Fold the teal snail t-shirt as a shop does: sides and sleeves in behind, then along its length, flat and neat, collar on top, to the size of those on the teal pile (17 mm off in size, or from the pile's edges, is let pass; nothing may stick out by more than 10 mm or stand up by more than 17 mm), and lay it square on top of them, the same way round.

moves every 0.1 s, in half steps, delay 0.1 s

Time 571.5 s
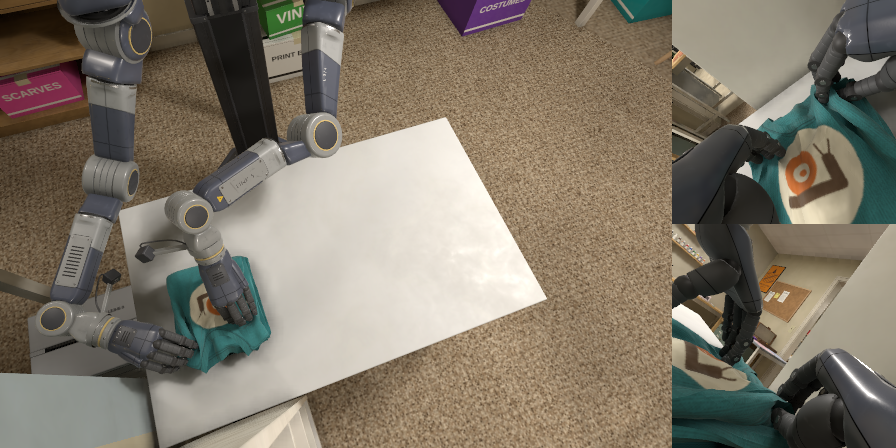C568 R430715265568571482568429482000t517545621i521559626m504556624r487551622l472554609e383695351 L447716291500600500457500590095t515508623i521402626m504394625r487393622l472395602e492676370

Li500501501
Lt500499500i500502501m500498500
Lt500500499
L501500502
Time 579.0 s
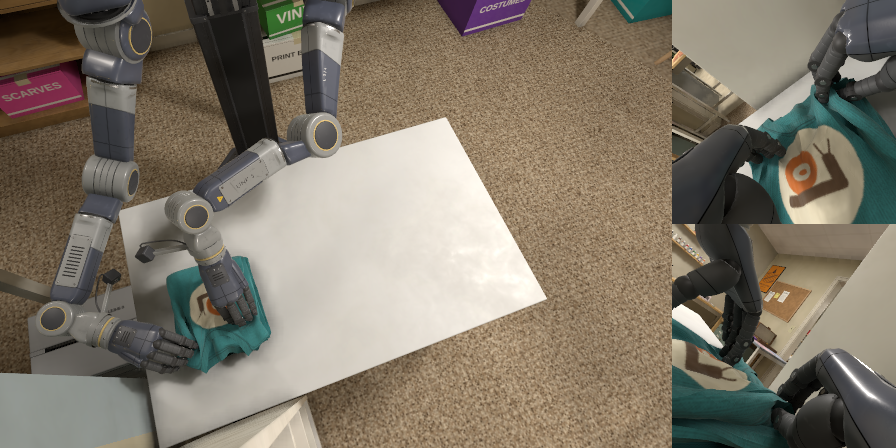C568 R430715265568571482568429482000t517545621i521559626m504556624r487551622l472554609e383695351 L447716291500600500457500590096t516508623i521402626m504393625r487393622l472395602e492676370

hold
Li500499499m500501500
Li500498499
Li500496498
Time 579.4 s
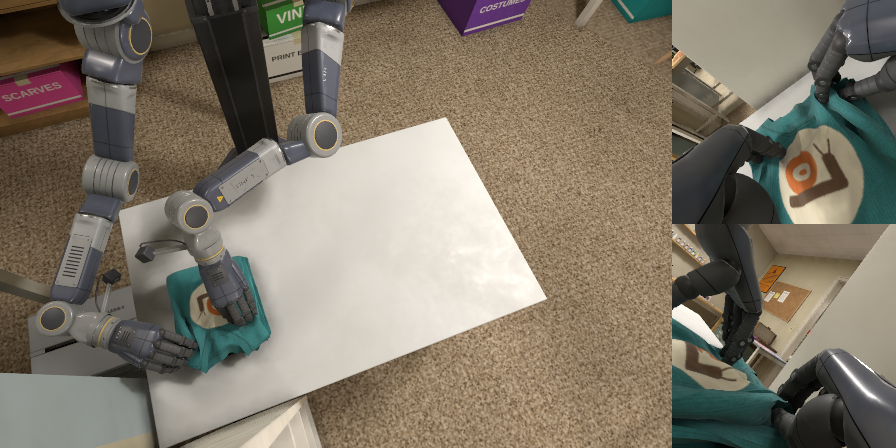C568 R430715265568571482568429482000t517545621i521559626m504556624r487551622l472554609e383695351 L447716291500600500457500590095t516508623i521403627m504393625r487393622l472395602e492676370

Li500493497
Li500491497m499500500
Li500490496
Li501489496
Li501490496
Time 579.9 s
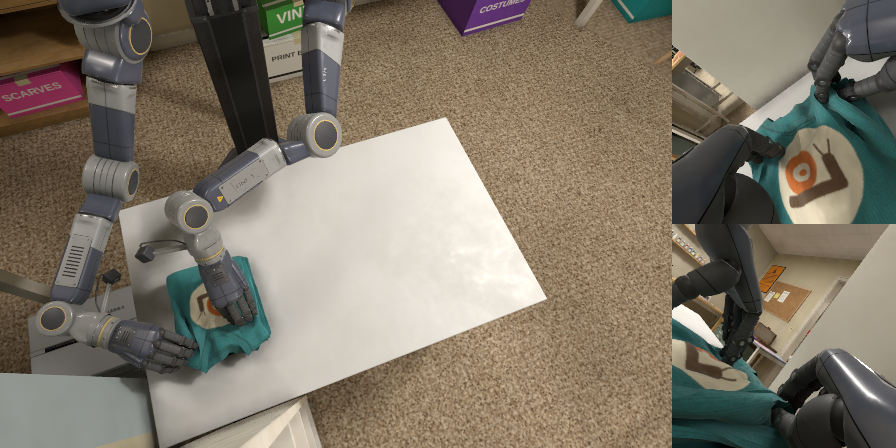C568 R430715265568571482568429482000t517545621i521559626m504556624r487551622l472554609e383695351 L447716291500600500457500590096t516508623i520400626m503394625r487393622l472395602e492676370

Li501491496
Lm501500500
Li501493497
hold
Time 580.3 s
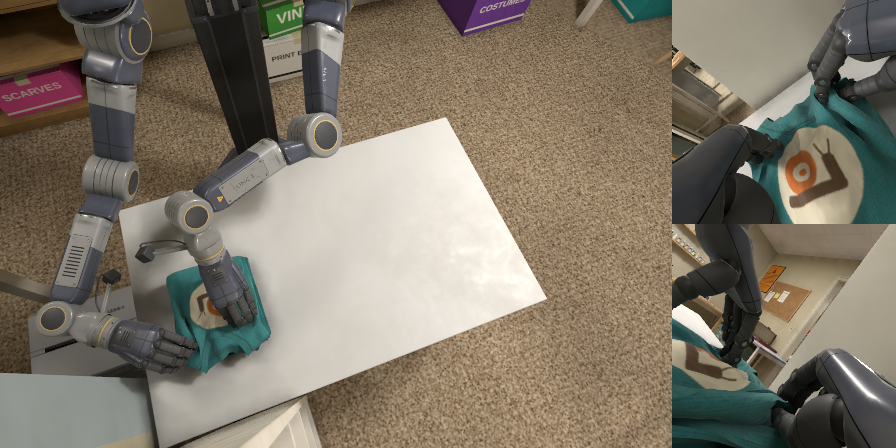C568 R430715265568571482568429482000t517545621i521559626m504556624r487551622l472554609e383695351 L447716291500600500457500590096t516508623i521393624m504394625r487393622l472395602e492676370

hold
R502496503 Li500496498
R504496502t501515493i499485494m500496498r500502500l500502500 Li500497499
R504496502t499500500i500494498m500501500r500506500l500506500 Li500498499
R506494501t498489503i500501499m500505501r500507499
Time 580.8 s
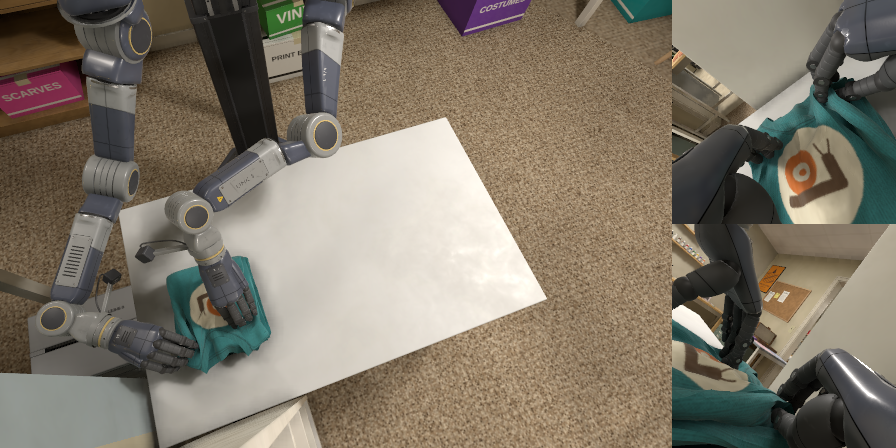C568 R430715265568571482568429482000t517545622i521559626m504556624r487552622l472555609e383695351 L447716291500600500457500590096t516508623i521391623m504394625r487393622l472395602e492676370

Rt498486503i500503499m500507501r500508500l500508500 Li500501500
R504494502t499487502 Li500503501
R504494502t500490501i500505500m500504500r500506500l500506500 Lm500500501
R504496502t500493500l500505500 Li500503501
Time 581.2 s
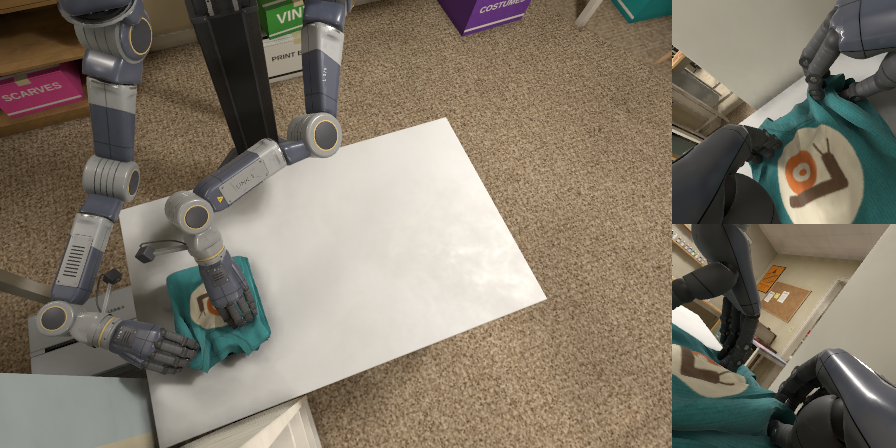C568 R431714265568571482568429482015t515532624i521562625m504563625r487561622l472563609e383695351 L447716291500600500457500590096t516508623i521392623m504394625r487393622l472395602e492676370

R504496502t500493500i500503500m500503500r500504500l500504500 Li500502501
R504496502t500493500i500504500m500504500r500504500l500504500 Li500502501
R504496502t501493500
R504496502
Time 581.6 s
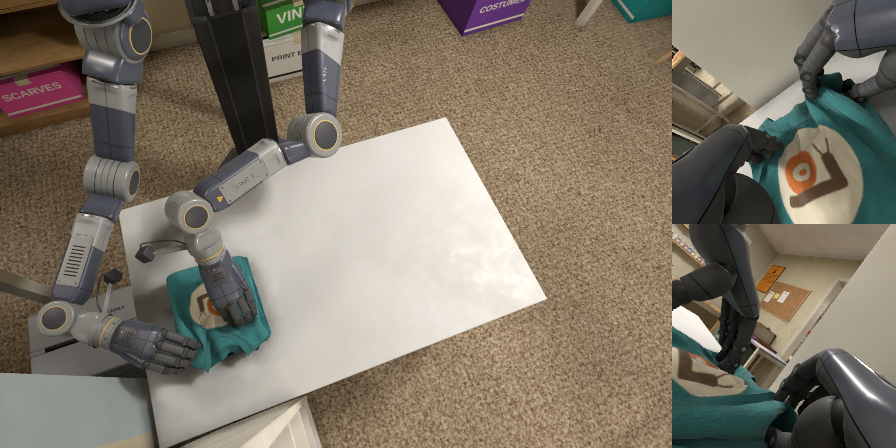C568 R431713265568571482568429482026t514526624i521566625m504566625r487566621l472568609e383695351 L447716291500600500457500590096t516508623i521394624m504394626r487393622l472395602e492676369

hold
R503498501t501499500r500498500l500498500 Li500501500m500500499
R503498498t501507499i500497499m500498499r500495500l500495500
R503498498500502500500t501514498i500494499m500496499 Li500501500
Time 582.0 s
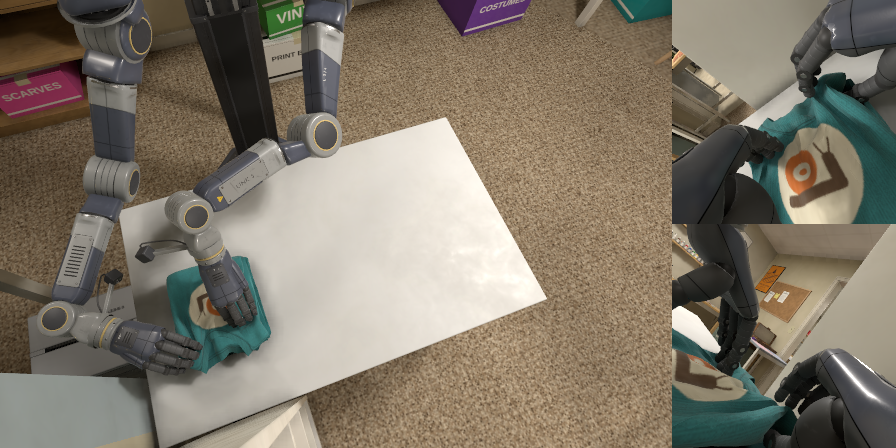C568 R432713264568571482568429482029t515524624i521567625m504567625r487566621l472568609e383695351 L447716291500600500457500590096t516508623i521395624m504394625r487393622l472395602e492676369

R504498495t500501501i500500501m500500501r500503500l500503500 Lt500499500
R504498492500504500500t500501500i500500501m500499500r500498500l500498500 Li500502500
R505498489t500506498i500496499m500497499r500496500l500496500 Li500503501
R505498489500504500500t500508498 Li500504501
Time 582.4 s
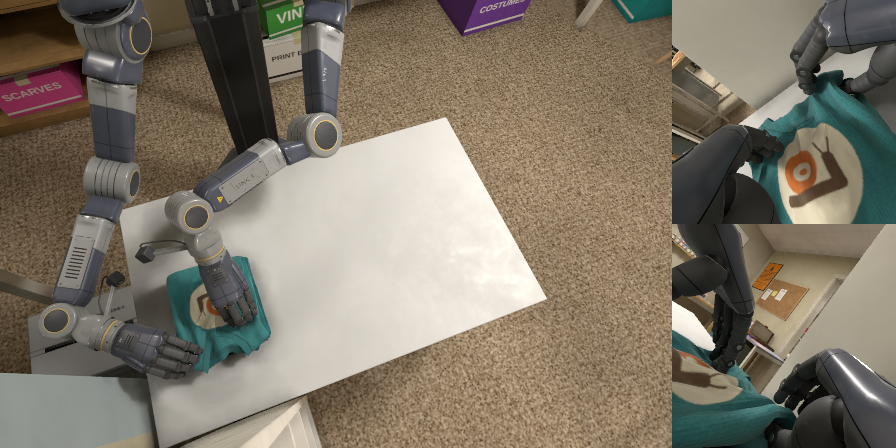C568 R432713262568571481568429480021t516530624i521565625m504565625r487564621l472566609e384694350 L447716291500600500457500590096t516508622i521396624m504394625r487393622l472395602e492676369

R507496488500504500500t499495501i500503500m500503500r500505500l501505500 Li500506502
R507498488500504500500m500504501 Li500506502
R507498488498504501500m500504501 Li500506502
R506498487498504501500 Li500505501
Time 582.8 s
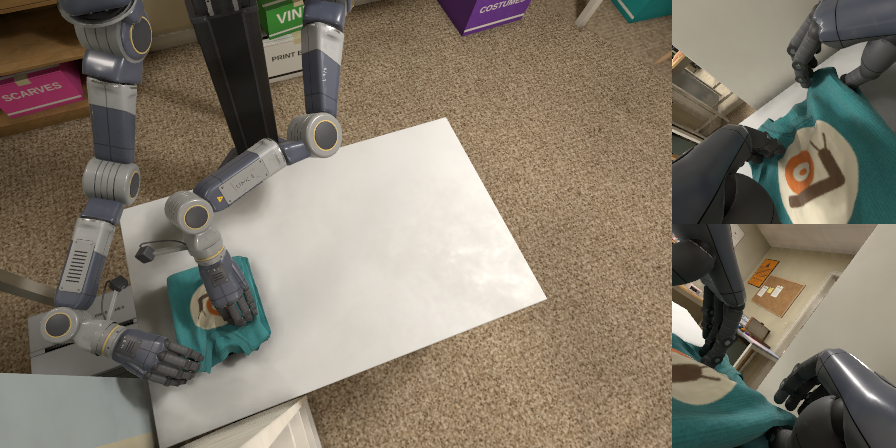C568 R433713259567571479567429478023t515528624i521566625m504566625r487566621l473568609e385693348 L447716291500600500457500590096t516508622i521400626m504394625r487393622l472395602e492676369

R506498487500504500500 Li500505501m500500501
R505498489500504500500
R505498489
R504496492500502500500
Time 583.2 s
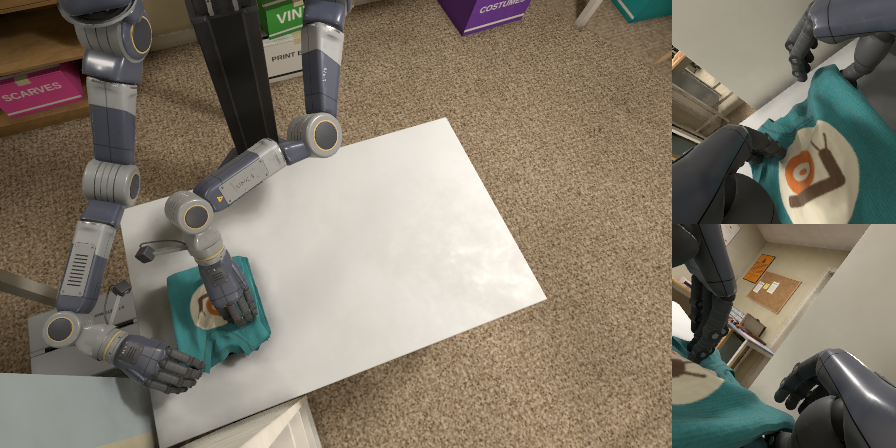C568 R434713256567571477567430476025t515526624i521567625m504567625r487568621l473569609e386691347 L447716291500600500457500590094t516508622i521404626m504394626r487393622l472395602e492676370

R503496493
R501498497
R498498497 Lt499500500i500501500m500499500
R495496496
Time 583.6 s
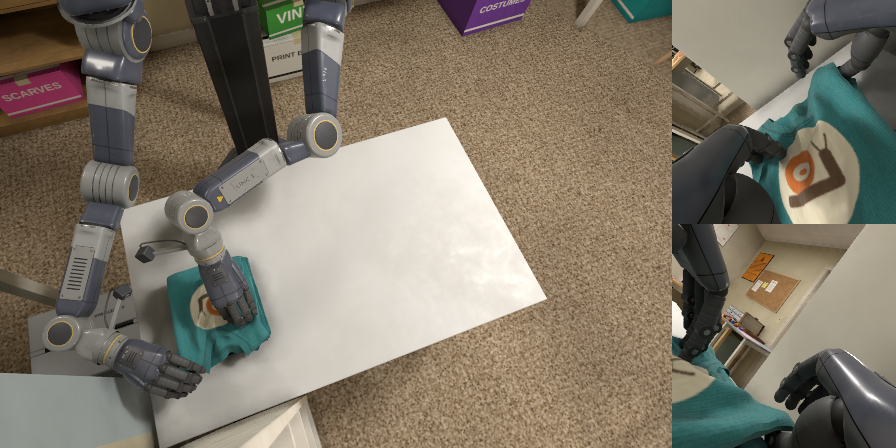C568 R435713254567571477567430475026t515526624i521567625m504567625r487568621l473569609e386689345 L447716291500600500457500590094t516508622i521404626m504394626r487393622l472395602e492676370

R492496496
R491496497 Lm500499499
R488494496 Li500502501
R485494496
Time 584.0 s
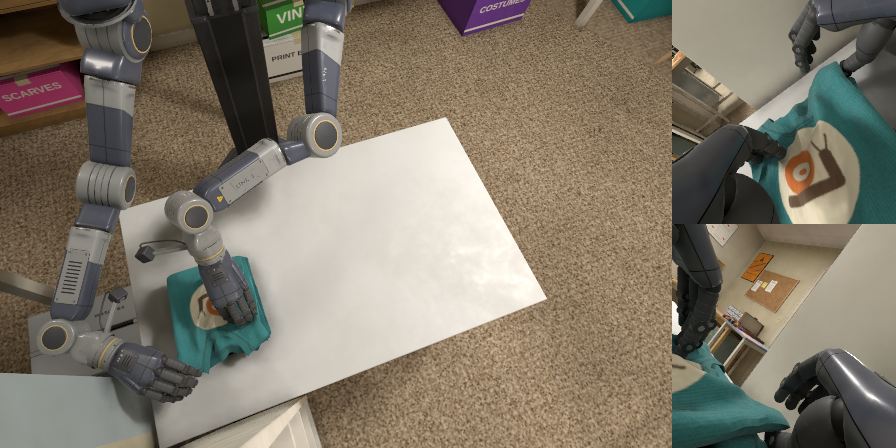C568 R433713252567571477567429476026t515526624i521567625m504567625r487568621l473569609e386687343 L447716291500600500457500590094t515508622i521403626m504394625r487393622l472395602e492676369

R484494494 Lt501500500
R485494496 Li500501500
R481492493
R476490492 Li500499499
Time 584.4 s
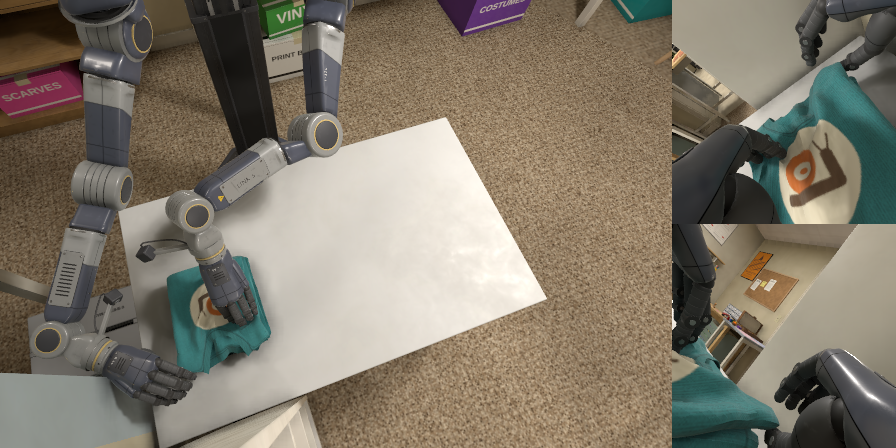C568 R431712251566571476567430475026t515526624i521567625m504567625r487568621l473569609e385685341 L447716291500600500457500590094t516508622i521404627m504393625r487393622l472395602e492676370

R471488493
R468486492
R466486492 Lt499500500i500501500m500500501
R462484494 Li499502501
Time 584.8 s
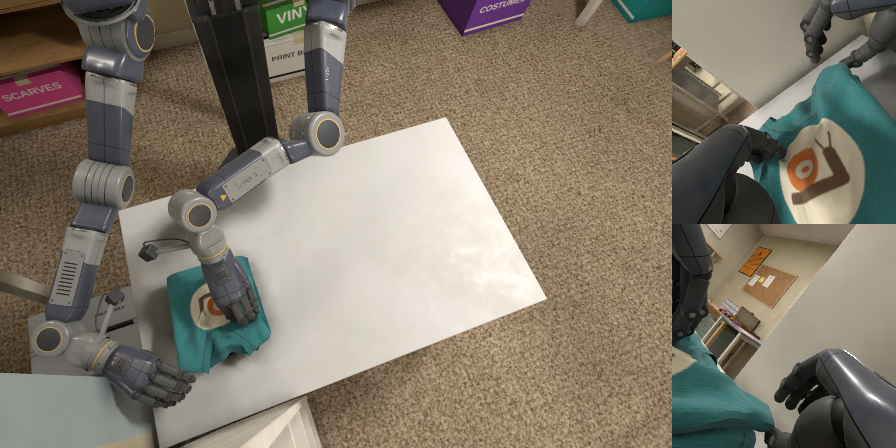C568 R430713250564572474567431473026t515526624i521567625m504567625r487568621l473569609e385684341 L448715291500600500457500590095t517508622i521403626m504393625r487393622l472395602e492676370

Lt499502501i500499501
Lt499504501i500494499m500501500
Li501491497
Li501491497
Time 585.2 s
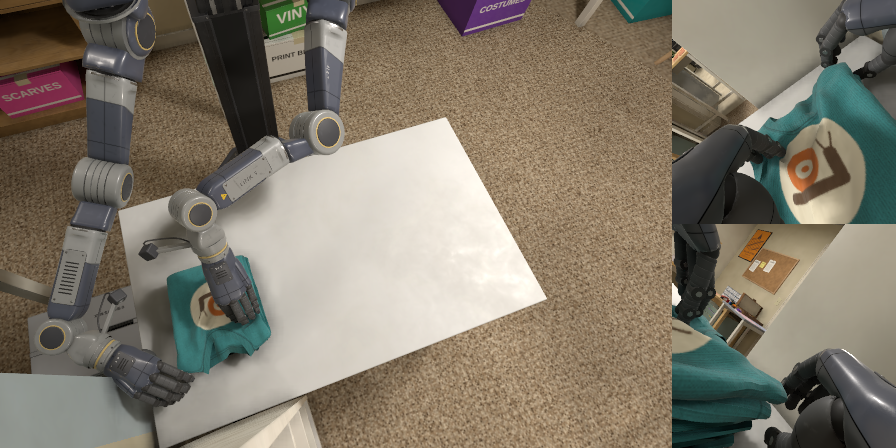C568 R428719250561576475569435469026t515526624i521567625m504567625r487568621l473569609e385684341 L448715291500600500457500590096t515511623i521400626m504394626r487393622l472395602e492676370

R479432490490484488500 Lt500501499i501493497
R481428489 Li500498499
Li500500501
Li500501501m500500499
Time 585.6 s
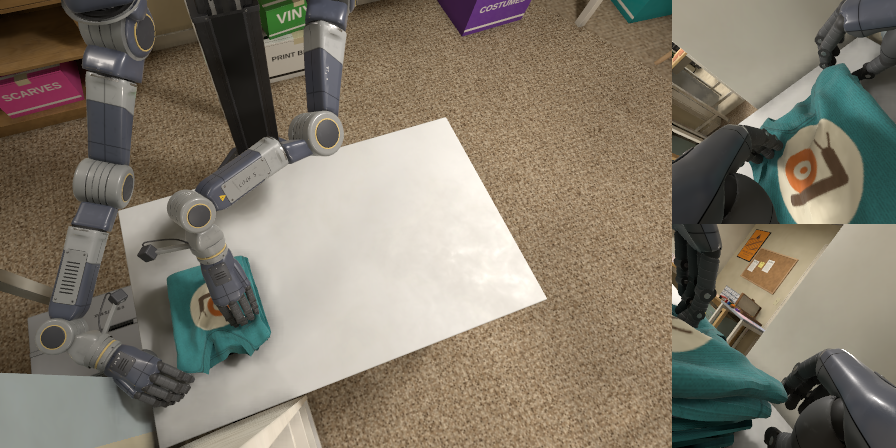C568 R428720250560576475569435468026t515526624i521567625m504567625r487568621l473569609e385686342 L448715291500600500457500590096t515512623i521393623m504394626r487393622l472395602e492676369

hold
Lt500500501
hold
hold
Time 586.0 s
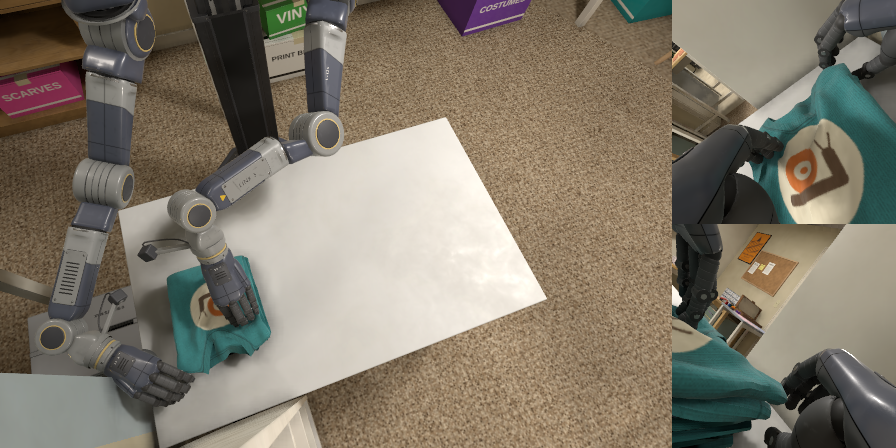C568 R428719250562575475568433469026t515526624i521567625m504567625r487568621l474570609e385685342 L448716291500600500457500590096t515513623i521394624m504394625r487393622l472395602e492676369

Lm501500501
hold
hold
hold
